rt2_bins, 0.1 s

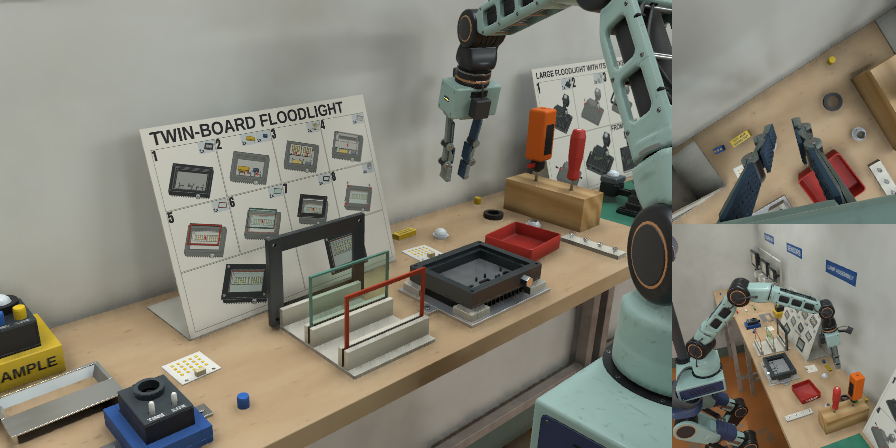R 603 -282 126, 21 -8 -97, -31 -95 2, 28. Base. Camera -226 703 483, 73 -59 -35, -63 -77 0

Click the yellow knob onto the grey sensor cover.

0 134 110 123 127 127 127 202 128 128 128
